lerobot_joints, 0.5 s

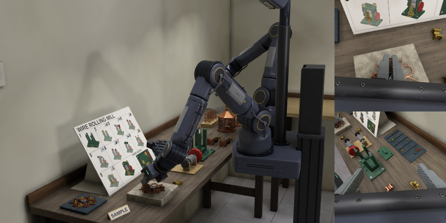R joints 29 -8 0 124 42 59 76, 364 -231 278, 45 65 -61, 78 -62 -9, 110. L joints 51 35 -13 95 65 51 44, 424 517 58, 67 -30 -68, -40 -92 0, 5. Torso joints 514. Camera -203 1873 670, 35 -91 -22, -93 -36 -2
{"right_j1.pos": 29.0, "right_j2.pos": -8.4, "right_j3.pos": -0.4, "right_j4.pos": 124.1, "right_j5.pos": 42.3, "right_j6.pos": 58.5, "right_j7.pos": 75.5, "right_grip.pos": 100, "left_j1.pos": 51.0, "left_j2.pos": 35.3, "left_j3.pos": -13.5, "left_j4.pos": 94.9, "left_j5.pos": 65.4, "left_j6.pos": 51.3, "left_j7.pos": 43.7, "left_grip.pos": 4, "t1.pos": 514.5}

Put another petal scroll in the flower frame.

{"right_j1.pos": 29.0, "right_j2.pos": -8.4, "right_j3.pos": -0.4, "right_j4.pos": 124.1, "right_j5.pos": 42.3, "right_j6.pos": 58.5, "right_j7.pos": 75.5, "right_grip.pos": 100, "left_j1.pos": 51.8, "left_j2.pos": 36.0, "left_j3.pos": -12.8, "left_j4.pos": 95.0, "left_j5.pos": 66.4, "left_j6.pos": 51.3, "left_j7.pos": 41.4, "left_grip.pos": 5, "t1.pos": 514.5}
